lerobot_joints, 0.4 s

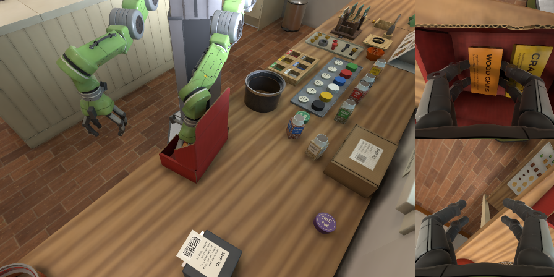R joints 12 6 61 36 46 -128 -56, 564 -300 129, 0 0 -100, 1 100 0, 65, tips 18 -40 146, 18 40 146, -18 40 146, -18 -41 147. L joints -22 23 40 21 30 -90 15, 602 -24 33, 11 -11 -99, -84 53 -15, 50, tips 18 33 146, 18 -33 147, -18 -33 147, -18 33 146. Torso joints 737. Base. Camera 1111 29 727, -64 1 -77, 2 100 0
{"right_j1.pos": 11.9, "right_j2.pos": 5.7, "right_j3.pos": 61.1, "right_j4.pos": 35.6, "right_j5.pos": 45.8, "right_j6.pos": -128.2, "right_j7.pos": -55.8, "right_grip.pos": 51, "right_thumb_x.pos": 18.2, "right_thumb_y.pos": -40.5, "right_thumb_z.pos": 146.2, "right_index_x.pos": 18.4, "right_index_y.pos": 40.4, "right_index_z.pos": 146.4, "right_middle_x.pos": -18.4, "right_middle_y.pos": 40.4, "right_middle_z.pos": 146.3, "right_ring_x.pos": -18.4, "right_ring_y.pos": -40.7, "right_ring_z.pos": 146.7, "left_j1.pos": -21.6, "left_j2.pos": 22.5, "left_j3.pos": 40.2, "left_j4.pos": 21.1, "left_j5.pos": 30.1, "left_j6.pos": -90.3, "left_j7.pos": 15.2, "left_grip.pos": 40, "left_thumb_x.pos": 18.3, "left_thumb_y.pos": 33.1, "left_thumb_z.pos": 146.0, "left_index_x.pos": 18.4, "left_index_y.pos": -33.0, "left_index_z.pos": 146.6, "left_middle_x.pos": -18.4, "left_middle_y.pos": -33.0, "left_middle_z.pos": 146.5, "left_ring_x.pos": -18.4, "left_ring_y.pos": 33.2, "left_ring_z.pos": 146.3, "t1.pos": 736.7, "forward.pos": 0.0, "left.pos": 0.0, "turn_left.pos": 0.0}

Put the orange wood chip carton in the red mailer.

{"right_j1.pos": 11.9, "right_j2.pos": 6.1, "right_j3.pos": 60.7, "right_j4.pos": 35.4, "right_j5.pos": 45.7, "right_j6.pos": -128.1, "right_j7.pos": -55.8, "right_grip.pos": 52, "right_thumb_x.pos": 18.2, "right_thumb_y.pos": -41.3, "right_thumb_z.pos": 146.2, "right_index_x.pos": 18.4, "right_index_y.pos": 40.7, "right_index_z.pos": 146.4, "right_middle_x.pos": -18.4, "right_middle_y.pos": 41.1, "right_middle_z.pos": 146.3, "right_ring_x.pos": -18.4, "right_ring_y.pos": -40.6, "right_ring_z.pos": 146.7, "left_j1.pos": -21.5, "left_j2.pos": 23.2, "left_j3.pos": 38.2, "left_j4.pos": 21.0, "left_j5.pos": 29.2, "left_j6.pos": -88.0, "left_j7.pos": 14.2, "left_grip.pos": 28, "left_thumb_x.pos": 18.3, "left_thumb_y.pos": 23.7, "left_thumb_z.pos": 143.8, "left_index_x.pos": 18.4, "left_index_y.pos": -20.6, "left_index_z.pos": 144.4, "left_middle_x.pos": -18.4, "left_middle_y.pos": -20.5, "left_middle_z.pos": 144.3, "left_ring_x.pos": -18.4, "left_ring_y.pos": 19.8, "left_ring_z.pos": 143.7, "t1.pos": 736.5, "forward.pos": -0.1, "left.pos": 0.1, "turn_left.pos": 0.0}
